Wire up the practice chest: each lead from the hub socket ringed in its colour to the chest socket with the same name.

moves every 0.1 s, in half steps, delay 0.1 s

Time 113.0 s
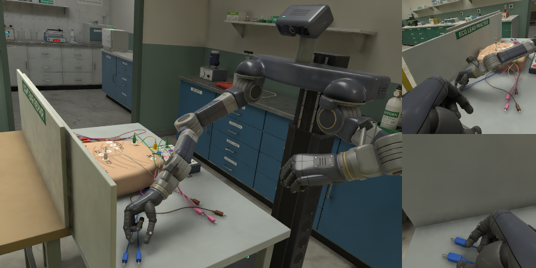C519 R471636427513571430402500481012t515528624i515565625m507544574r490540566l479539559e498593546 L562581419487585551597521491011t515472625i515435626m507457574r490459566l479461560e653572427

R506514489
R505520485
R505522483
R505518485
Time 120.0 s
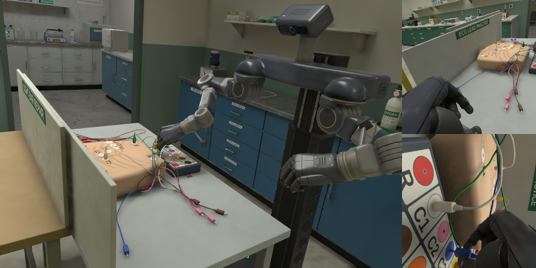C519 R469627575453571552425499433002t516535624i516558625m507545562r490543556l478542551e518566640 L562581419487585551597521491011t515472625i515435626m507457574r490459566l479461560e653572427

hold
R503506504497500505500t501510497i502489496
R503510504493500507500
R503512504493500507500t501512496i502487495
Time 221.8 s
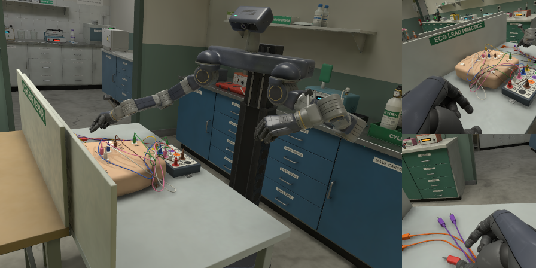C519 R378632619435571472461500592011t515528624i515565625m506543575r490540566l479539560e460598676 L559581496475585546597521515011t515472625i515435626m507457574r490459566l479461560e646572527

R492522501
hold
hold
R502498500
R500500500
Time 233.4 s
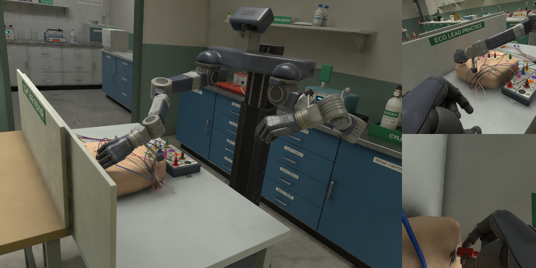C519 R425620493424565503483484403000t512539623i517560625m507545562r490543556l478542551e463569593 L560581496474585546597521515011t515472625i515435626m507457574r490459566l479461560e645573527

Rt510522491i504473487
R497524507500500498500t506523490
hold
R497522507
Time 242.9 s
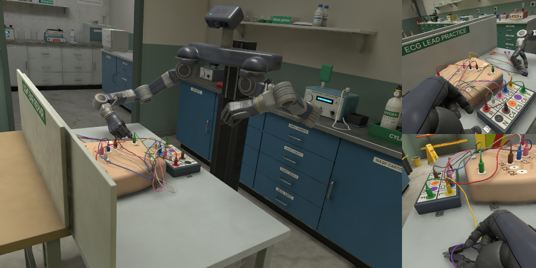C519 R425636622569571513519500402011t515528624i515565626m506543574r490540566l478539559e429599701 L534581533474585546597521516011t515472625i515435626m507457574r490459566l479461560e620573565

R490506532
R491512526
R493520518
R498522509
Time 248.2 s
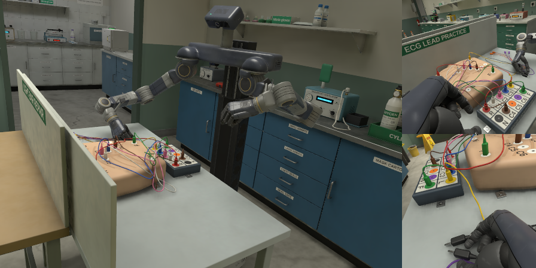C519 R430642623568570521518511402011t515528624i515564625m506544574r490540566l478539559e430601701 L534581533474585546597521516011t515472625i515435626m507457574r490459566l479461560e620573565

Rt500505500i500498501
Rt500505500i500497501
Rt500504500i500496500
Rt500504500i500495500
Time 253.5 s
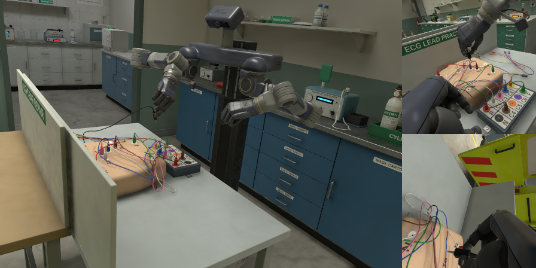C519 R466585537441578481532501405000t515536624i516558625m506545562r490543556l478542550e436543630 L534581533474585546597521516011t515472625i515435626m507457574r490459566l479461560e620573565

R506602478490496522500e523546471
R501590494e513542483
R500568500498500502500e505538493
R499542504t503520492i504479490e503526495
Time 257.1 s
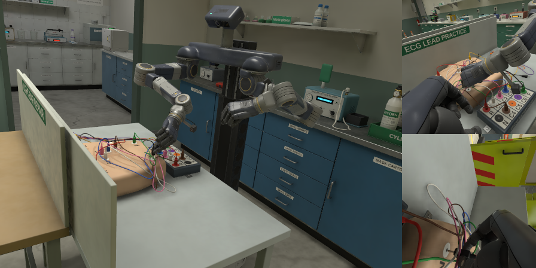C519 R467615533432569474534498406002t515535624i516558625m506545562r490543556l478542550e440558626 L534581533474585546597521516011t515472625i515435626m507457574r490459566l479461560e620572565

R500506502
hold
hold
hold
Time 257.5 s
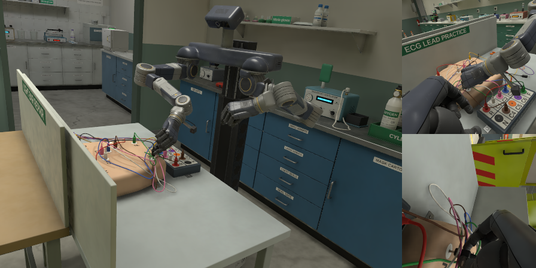C519 R467616533432569474534498406002t515535624i516558625m506545562r490543556l478542550e440559626 L534581533474585546597521516011t515472625i515435626m507457574r490459566l479461560e620572565

R499506504495500497500t501513496i502488496
R499512506493500495500t501514495i502486495
R497514507491500498500t502517494i503483494
R497516507491500498500t503520493i503480492
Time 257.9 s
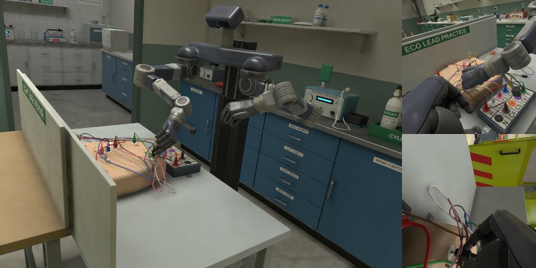C519 R467617534433569471534493406001t514536624i516558625m506545562r490543556l478542550e439561627 L534581533474585546597521516011t515472625i515435626m507457574r490459566l479461560e620572565

R497518507491500496500t503522491i504477490
R497520507493500495500t505524490i505475488
R495522507493500497500t506526489i506472487
R495524507493500497500
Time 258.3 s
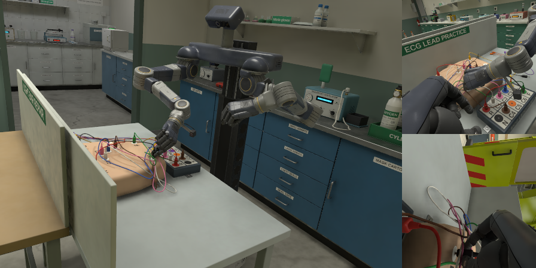C519 R468619534435568466534485407000t510538623i516558625m506545562r490543556l478542550e437564629 L534581533474585546597521516011t515472625i515435626m507457574r490459566l479461560e620572565

R493526507495500497500
R493526507497502496500
R495520505
hold
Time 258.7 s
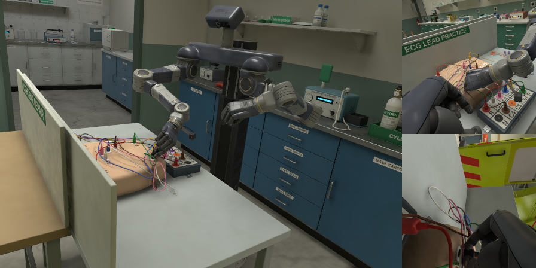C519 R468620534436567463533481408000t508539622i516559626m506545562r490543556l478542550e437567630 L534581533474585546597521516011t515472625i515435626m507457574r490459566l479461560e620572565

R495518505502500500500
hold
hold
R497508505t510524490
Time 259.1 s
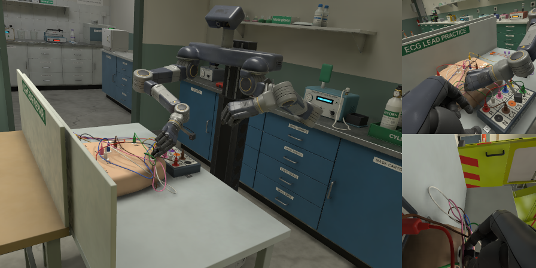C519 R468620534436567463533481408000t508539622i516559626m506545562r490543556l478542550e437567630 L534581533474585546597521516011t515472625i515435626m507457574r490459566l479461560e620572564

R499502504t509516494i504479491m500500502r500499502l501499502
R500500502t508502499i501494497m500499507r500498506l500499504e500490498
R501498504t507491502i499505500m500500507l501498507
Rt506490502i498507500m500499509l500498504
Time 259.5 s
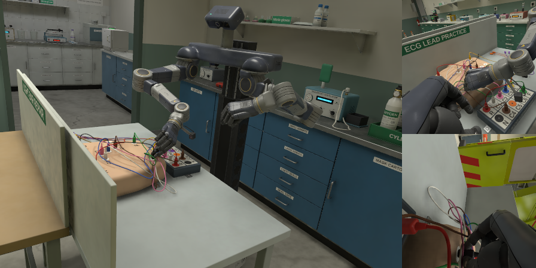C519 R467620534436568464533482407002t512535623i516561625m507544568r490541561l478541555e437566629 L534581533474585546597521516011t515472625i515435626m507457574r490459566l479461560e620573564

Rt505491501i499506500r500500502l500499502
Rt501496501i500503500r500500502l500500502
R498496502t500499500r500500502
Ri500499500r500500502
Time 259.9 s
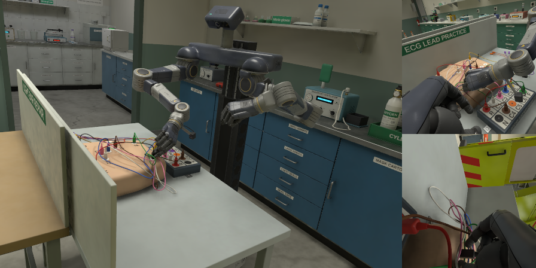C519 R468620535436568464533482407012t515528625i515566625m507543574r490541563l478540558e437566629 L534581533474585546597521516011t515472625i515435626m507457574r490459566l479461560e620573565

Rr500500502l501500501
hold
hold
R508480509t500499500i500501500
R515458517
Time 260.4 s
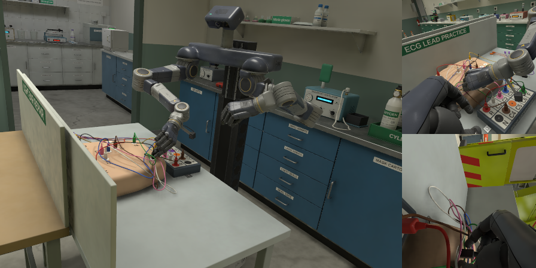C519 R467620534436568464533482407011t515528624i515565625m507543574r490541565l479540559e437565629 L534581533474585546597521516011t515472625i515435626m507457574r490459566l479461560e620573565

R510438533
R495428548e472456524
R457434561e450450550
R422450572e434458582
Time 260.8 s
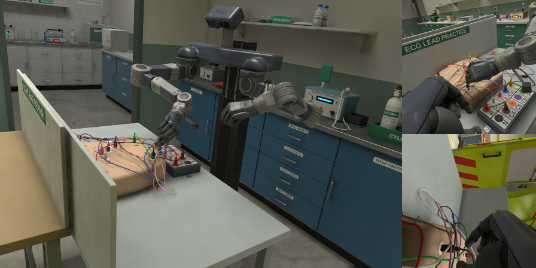C519 R468606542436568463533481408013t515527624i515566625m507543574r490541565l479540559e430556636 L534581533474585546597521516011t515472625i515435626m507457574r490459566l479461560e620572565

R403468577502502498500e430470603
R396478575501508496500e444476602
R401488569504524489500e464484580
R410490562507538482500e475488562
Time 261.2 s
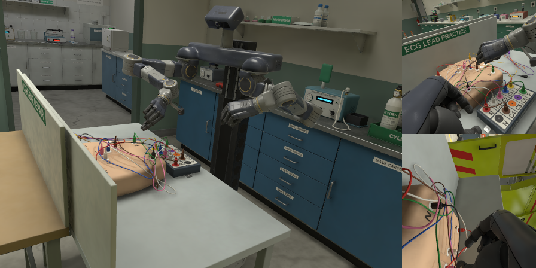C519 R447600558436570467528481406013t515527624i515566625m507543574r490541565l479540559e417551657 L534581533474585546597521516011t515472625i515435626m507457574r490459566l479461560e620573565

R413492557506546478500e485492548
R411494557506550477500e486498545
R409494558504550477500e488500545
R411494557499550476500e490500545
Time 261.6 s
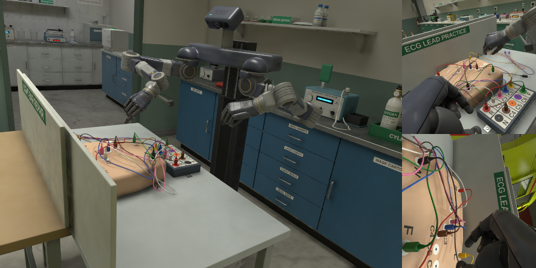C519 R428598572442581492491484402013t515527624i515566625m507543574r490541565l479540559e414550668 L534581533474585546597521516011t515472625i515435626m507457574r490459566l479461560e620573565

R411498559496552476500e490510547
R411498557494552477500e494512542
R415500557491554475500e495512540
R417500556489554476500e496516542
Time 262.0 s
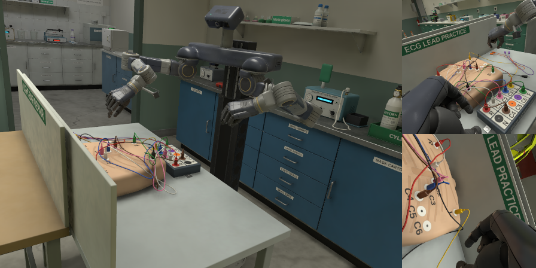C519 R409599585459591508452486414013t515527624i515566625m507543574r490541565l479540559e413552678 L534581533474585546597521516011t515472625i515435626m507457574r490459566l479461560e620573565

R419502556486556478500e498520533
R421506556482560479500e499520529
R425508555478562482500
R429508554476562482500
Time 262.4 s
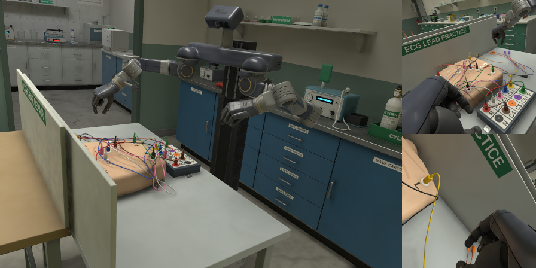C519 R394600596477597511421488440013t515527624i515566625m507543574r490541565l479540559e412555684 L534581533474585546597521516011t515472625i515435626m507457574r490459566l479461560e620573565

R434510551473564485500
R438514548470566489500e503526516
R444516547470568493500e503524516
R448518546469568498500e504528511
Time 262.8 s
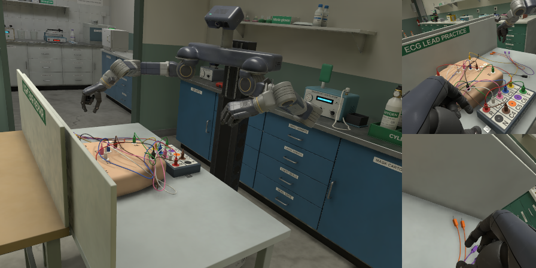C519 R378603607492600495401492494013t515527624i515566625m507543574r490541565l479540559e413563691 L534581533474585546597521516011t515472625i515435626m507457574r490459566l479461560e620573565

R454522539468566502500
R460524536469566506500
R466526535471568509500
R469528530472568513500e506536480
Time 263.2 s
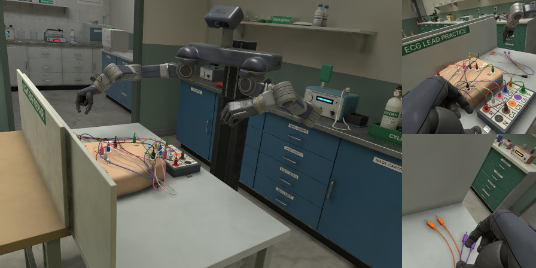C519 R368608615483596477411495545013t515527624i515566625m507543574r490541565l479540559e415572691 L534581533474585546597521516011t515472625i515435626m507457574r490459566l479461560e620573565

R474534525473568517500e507534470
R477536521475568521500e507532462
R477540521480568524500
R477542519482568526500
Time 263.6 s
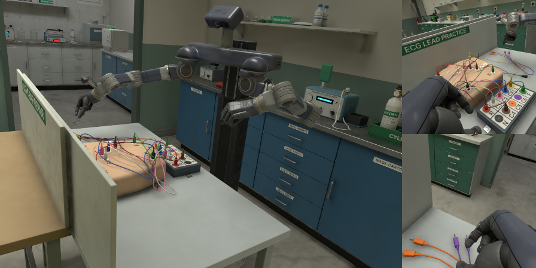C519 R361615620457587475445497584013t515527624i515566625m507543574r490541565l479540559e416579684 L534581533474585546597521516011t515472625i515435626m507457574r490459566l479461560e620573565

R476546515485566529500
R476550513489562529500e518522421
R474556513494548522500e519514429
R474558513497530515500e520516443
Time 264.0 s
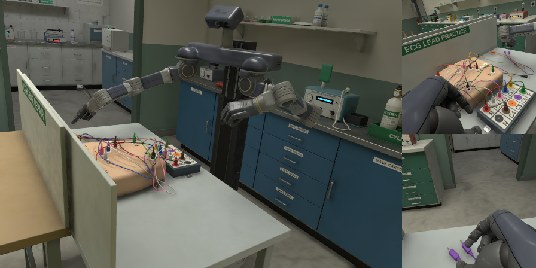C519 R354626624433574494491499600013t515527624i515566625m507543574r490541565l479540559e420585669 L534581533474585546597521516011t515472625i515435626m507457574r490459566l479461560e620573565

R478552512497516507500e516512464
R485540509
R493520505500500500500
hold
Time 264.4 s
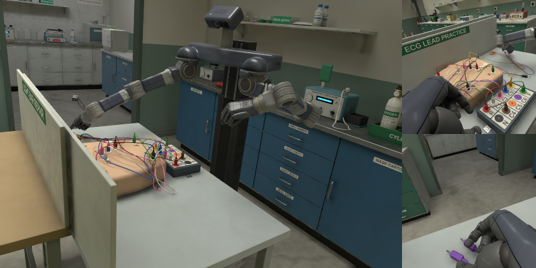C519 R350636626429571501501500600013t515527624i515566625m507543574r490541565l479540559e422587664 L534581533474585546597521516011t515472625i515435626m507457574r490459566l479461560e620573565

hold
hold
hold
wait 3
R494508501500502500500
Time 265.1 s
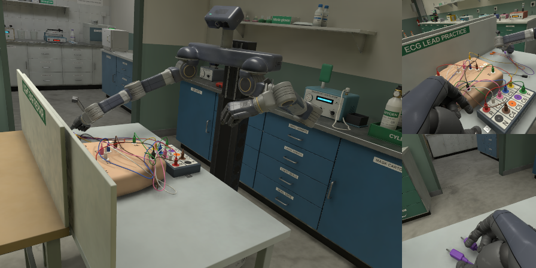C519 R350636626429571500501500600013t515527624i515566625m507543574r490541565l479540559e422587664 L534581533474585546597521516011t515472625i515435626m507457574r490459566l479461560e620573565

R488518502500504500500
R486522503500504500500
R484520503500504500500
R487516505
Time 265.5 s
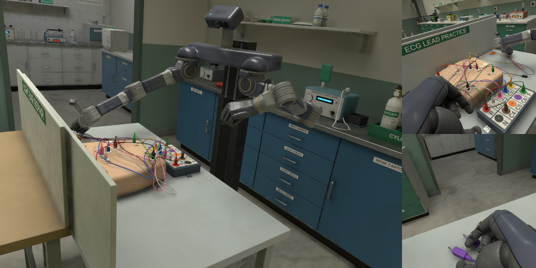C519 R347641626429571503504500600013t515527624i515566625m507543574r490541565l479540559e425587658 L534581533474585546597521516011t515472625i515435626m507457574r490459566l479461560e620573565

R491512504
R495508505
hold
Ri499501500
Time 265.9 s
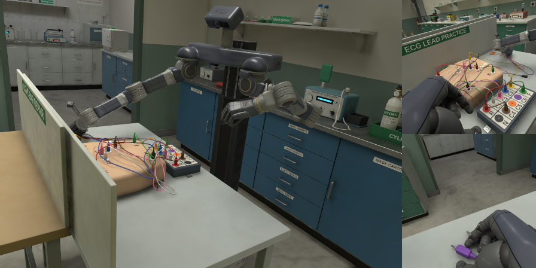C519 R345642626429571503504500600012t515527624i515565625m507543574r490541565l479540559e425587656 L534581533474585546597521516011t515472625i515435626m507457574r490459566l479461560e620573565

Rt500504500i500497500
Rt500505500i500496500
Rt499505500i500496500
Rt499505500i500495500
Rt499505500i500495500
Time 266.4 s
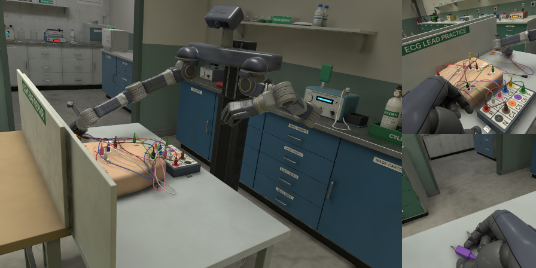C519 R345642627429571503504500600007t516531625i516562625m507543574r490541565l479540559e425587656 L534581533474585546597521516011t515472625i515435626m507457574r490459566l479461560e620573565

Rt499505500i501495500
Rt499505498i501495498
Rt500516495i503484495m500500498r500500498l500500499
Rt501525490i504476490m500500497r500500497l500500497
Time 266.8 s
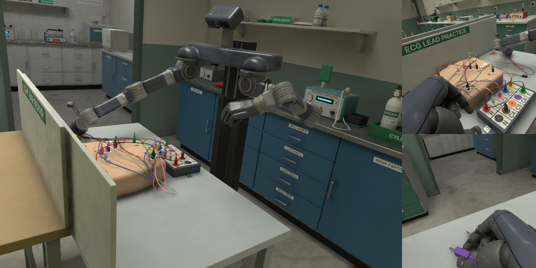C519 R345642627429571503504500600002t516534625i516558625m507543574r490541565l479540559e425587656 L534581533474585546597521516011t515472625i515435626m507457574r490459566l479461560e620573565

Rt501520493i503480493m500500497
Rt501522492i503479491m500500497r500500497l501500498
Rt501524490i503477489m500500497r500500497l501501498
Rt502527489i505474488m500500497l501501498
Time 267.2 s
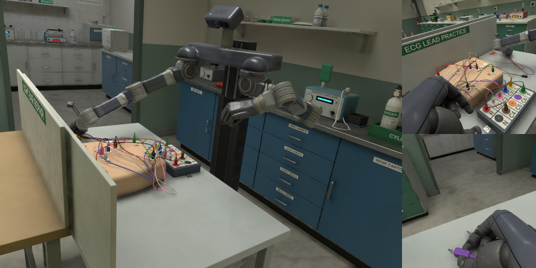C519 R345642627429571503504500600000t516535624i516557626m507544570r490541562l479540556e425587656 L534581533474585546597521516011t515472625i515435626m507457574r490459566l479461560e620573565

Rm500500497r500500497l500500498
Rm500500497l500500498
Rm500500497r500501497l500500498
hold
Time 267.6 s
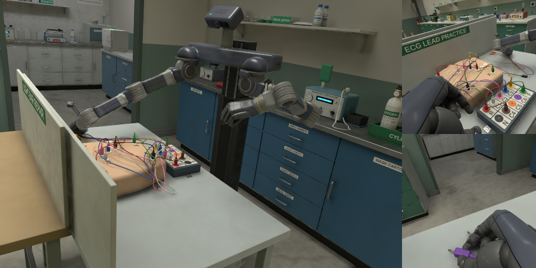C519 R345642627429571503504500600000t516535624i516557626m507544567r490541559l479540553e425587656 L534581533474585546597521516011t515472625i515435626m507457574r490459566l479461560e620573565

Rm500501498l500501498
R494488509
R481470520m500501498r499501499
R468448535t502522492i504478491
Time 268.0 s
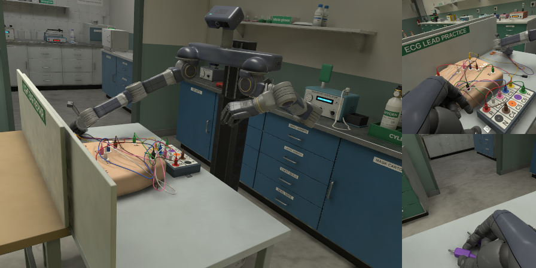C519 R344641628429571503504500600000t515536624i516557626m507545564r490542557l478541551e424586658 L534581533474585546597521516011t515472625i515435626m507457574r490459566l479461560e620573565

R459432544498500498500t501515495i502485494r500501499
R452420550499486492500t501513496i502487495r500501499
R449414554501464482500e464462600
R452412556503450475500e470458611
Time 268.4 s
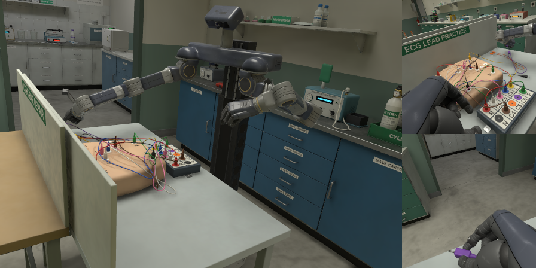C519 R336628635431573500500500600001t515535624i516558626m507545563r490543556l478541551e419582667 L534581533474585546597521516011t515472625i515435626m507457574r490459566l479461560e620573565

R455416551507442474500e480456599
R464422537511436471500
R478428522515432471500
R495436505519430472500
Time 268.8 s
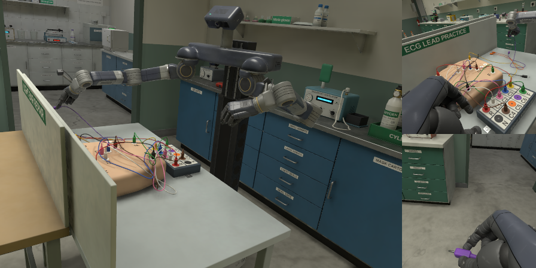C519 R327610645453585479459500591001t514535625i516558626m507545563r490543556l478541551e414572689 L534581533474585546597521516011t515472625i515435626m507457574r490459566l479461560e620573565

R508444490523430473500
R523452473526430477500e495460507
R538460462529430482500e497464505
R552468452530432486500e498474498
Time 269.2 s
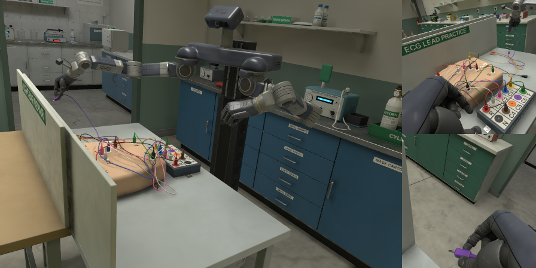C519 R330597642487597479415500553001t514535625i516558626m507545563r490543556l478541551e414562696 L534581533474585546597521516011t515472625i515435626m507457574r490459566l479461560e620573565

R560474442530436488500e495474485
R569478434531438492500
R575482431530440496500
R580488428527446501500
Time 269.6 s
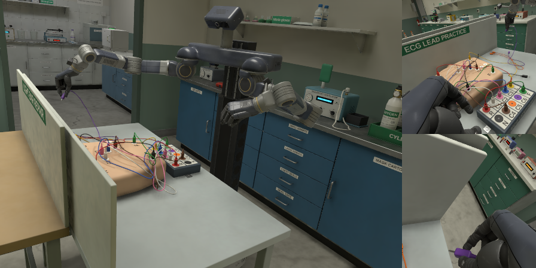C519 R344592629500600499400500506001t514535625i516558626m507545563r490543556l478541551e413558693 L534581533474585546597521516011t515472625i515435626m507457574r490459566l479461560e620573565

R584492425525448503500e497486472
R585494423523450506500t502514495e496480466
R587496423523454506500t502515495i502485495
R590500424522454508500t502514496i502487496
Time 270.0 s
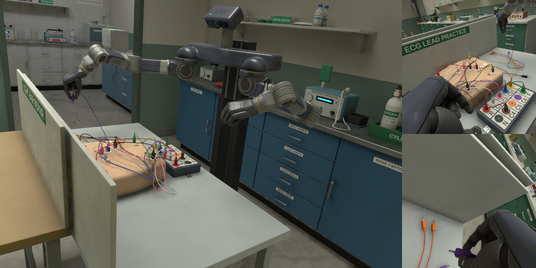C519 R360591615494599516404499472001t515535624i516558626m507545563r490543556l478541551e412555689 L534581533474585546597521516011t515472625i515435626m507457574r490459566l479461560e620573565

R588502425520454510500t502513496e501488453
R588504426519452513500e501488453
R588504428519450515500e505490448
R587508431517450517500e506492448
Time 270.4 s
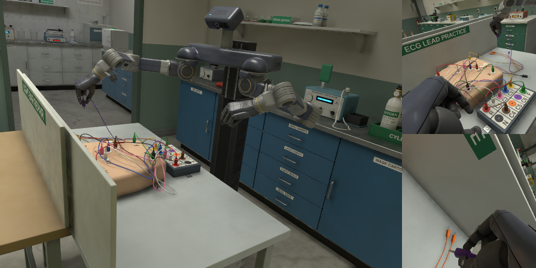C519 R381591596476593528423499436001t515536624i516558626m507545563r490543556l478541551e413552676 L534581533474585546597521516011t515472625i515435626m507457574r490459566l479461560e620572565

R585516433516448519500e507500452
R583516433514446522500e508498456
R584524437512446522500e510500455
R581532442511446524500e509510462
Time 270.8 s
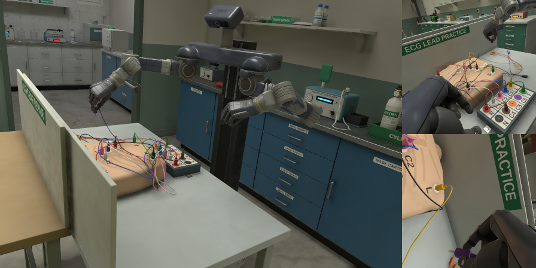C519 R396594582454585526450499413001t515536624i516558626m507545563r490543556l478541551e414552669 L534581533474585546597521516011t515472625i515435626m507457574r490459566l479461560e620572565

R575538445507446525500e508512468
R563548456504454522500i503485495
R549556466501468516500t502515495i503484494
R530556478500482508500t502516495i503483494
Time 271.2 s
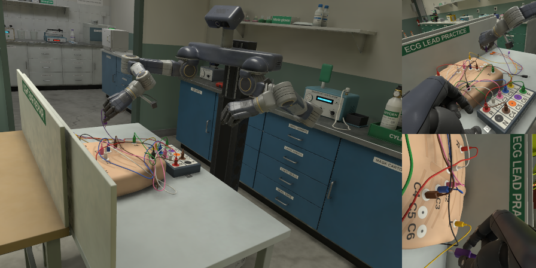C519 R412602569432573509487500401001t515536624i516558626m507545563r490543556l478541551e416554661 L534581533474585546597521516011t515472625i515435626m507457574r490459566l479461560e620572565

R514548489t502513496i502486495
R504530499
hold
Ri501486495
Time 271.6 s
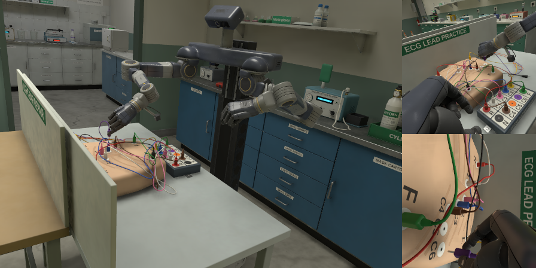C519 R416613565429570504495500400001t515536625i517558626m507545563r490543556l478541551e417560658 L534581533474585546597521516011t515472625i515435626m507457574r490459566l479461560e620572565

hold
hold
hold
hold
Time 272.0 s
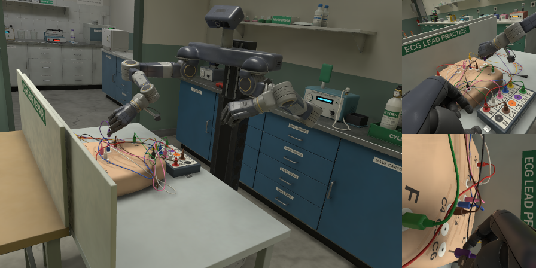C519 R416612565429571504495500400001t515535625i516558626m507545563r490543556l478541551e417560658 L534581533474585546597521516011t515472625i515435626m507457574r490459566l479461560e620572565

R498498502
hold
hold
hold
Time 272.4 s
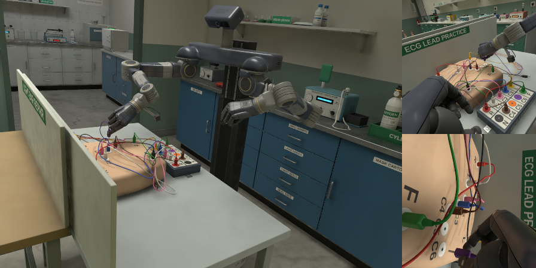C519 R416612565429571504495500400001t515535625i516558626m507545563r490543556l478541551e417560658 L534581533474585546597521516011t515472625i515435626m507457574r490459566l479461560e620572565

R499504504500500498500
R501508506497500496500
R501512506
R501512504e500504500
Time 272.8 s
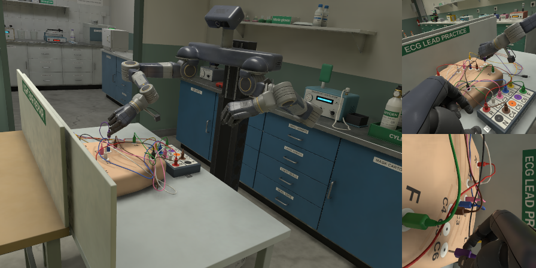C519 R416614565430572503495499400001t515535625i516558626m507545563r490543556l478541551e417561659 L534581533474585546597521516011t515472625i515435626m507457574r490459566l479461560e620572565

R498512502e501498496
R500510502e503502493
R500506502
hold
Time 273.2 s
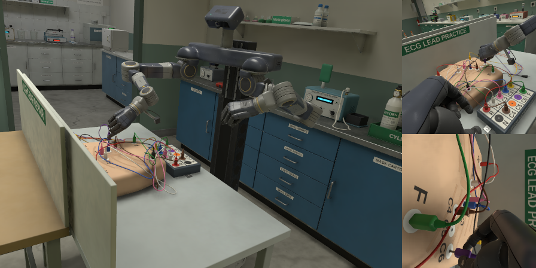C519 R416616565430572503495499400001t515535625i516558626m507545563r490543556l478541551e417562658 L534581533474585546597521516011t515472625i515435626m507457574r490459566l479461560e620573565

Rt503516495i503484494
Rt503518494i503481493
Rt504521492i504479491
R499502504t504525489i505474488
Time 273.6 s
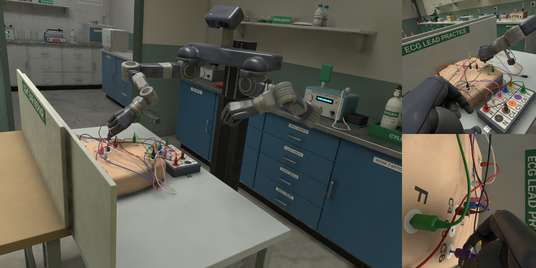C519 R416616565430572503495499400001t515536624i516558626m507545563r490543556l478541551e417562658 L534581533474585546597521516011t515472625i515435626m507457574r490459566l479461560e620573565

R499508506496500501500t504529487i505471485
R500512508494500499500
R500516508492500500500t506528488i505471486
R498518509490500500500
